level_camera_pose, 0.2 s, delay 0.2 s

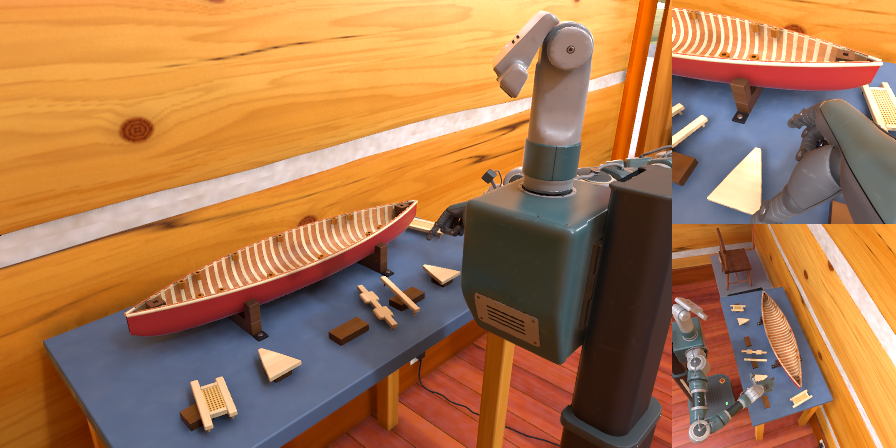R 259 568 1179, -42 83 -36, -65 0 76, 72, tips 15 -12 123, 15 106 124, 6 44 74, -10 40 66, -21 39 60. Base. Camera 650, -1 40 92, 100 3 0
R565642545458583464435500576072t500500500i500500500m500500500r500500500l500500500 B500500500

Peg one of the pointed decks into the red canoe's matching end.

R567644543460584464433500575072l501499501
